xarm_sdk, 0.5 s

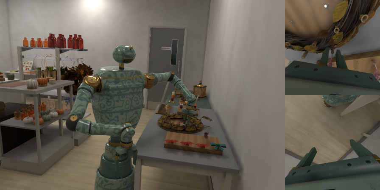R 434 -194 29, 0 0 -100, 0 100 0, 110. L 236 541 81, 4 -26 -96, 99 16 0, 22. Base. Camera 1323 -789 683, -77 60 -22, 61 79 4
right.set_servo_cartesian([433.6, -193.8, 28.9, -179.9, 0.1, -179.9])
right.set_gripper_position(850)
left.set_servo_cartesian([236.3, 540.7, 81.0, -180.0, 15.2, 99.5])
left.set_gripper_position(173)
base.move(0.0, 0.0, 0.0)

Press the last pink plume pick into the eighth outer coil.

right.set_servo_cartesian([433.6, -193.9, 28.7, -179.9, 0.1, -179.9])
left.set_servo_cartesian([237.0, 546.5, 104.5, -180.0, 14.9, 99.7])
left.set_gripper_position(200)
base.move(-0.1, 0.1, 0.0)
